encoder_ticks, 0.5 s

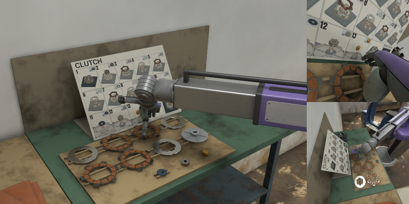R joints -40 87 214 -35 -76 76, 686 402 45, -1 0 -100, 86 -51 -1, 93, tips 15 -24 115, 21 118 110, 4 120 115, -12 120 111, -29 114 89. Torso joints 638. Base. Camera -258 863 656, 80 -42 -44, -46 -89 1
1596,3043,214,1647,1178,2911,93,15,-24,115,21,118,110,4,120,115,-12,120,111,-29,114,89,638,0,0,2048

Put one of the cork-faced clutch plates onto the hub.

1596,3028,215,1645,1190,2919,93,15,-25,115,22,117,110,4,119,115,-12,120,111,-29,114,89,638,0,0,2048
